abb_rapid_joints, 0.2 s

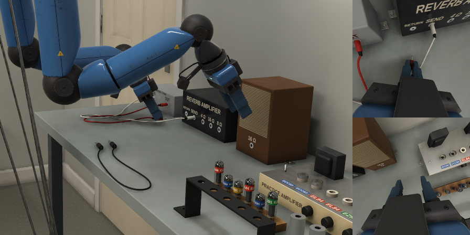R joints 20 -3 122 6 -87 -10, 495 -341 1047, 54 -8 -84, -15 -99 0, 50. L joints 3 1 91 14 -65 -30, 544 188 892, 46 -20 -86, -41 -91 0, 9. Torso joints 811. Base. Camera -308 -1471 1392, 47 84 -26, 88 -48 4
T_ROB_R: MoveAbsJ [20.0,-2.9,122.3,6.1,-86.9,-9.7], vmax, fine, tool0;
T_ROB_R: g_MoveTo 50.0;
T_ROB_L: MoveAbsJ [2.8,0.9,90.7,14.4,-64.8,-29.8], vmax, fine, tool0;
T_ROB_L: g_MoveTo 9.3;
Set_torso [811.4];
Set_base [0.0,0.0,0.0];

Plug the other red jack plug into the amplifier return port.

T_ROB_R: MoveAbsJ [20.1,-2.9,122.3,6.2,-86.9,-9.7], vmax, fine, tool0;
T_ROB_L: MoveAbsJ [-0.5,0.7,98.1,8.7,-70.1,-17.5], vmax, fine, tool0;
T_ROB_L: g_MoveTo 0.3;
